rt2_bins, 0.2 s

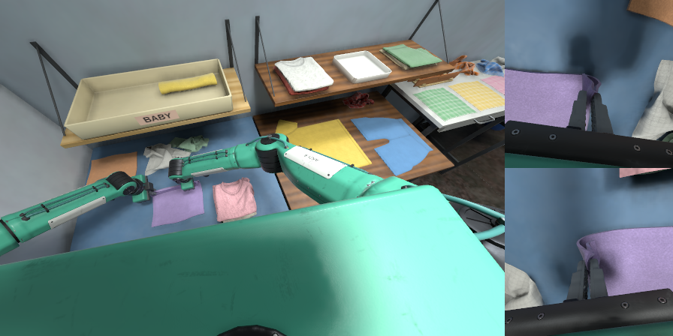R 524 220 47, 22 7 -97, -97 -8 -22, 5. L 508 403 46, 24 -3 -97, 97 10 23, 8. Base. Camera 121 -9 806, 49 -9 -87, -18 -98 0

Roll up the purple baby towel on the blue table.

0 122 128 125 130 113 128 244 122 127 126 130 113 128 241 128 128 128
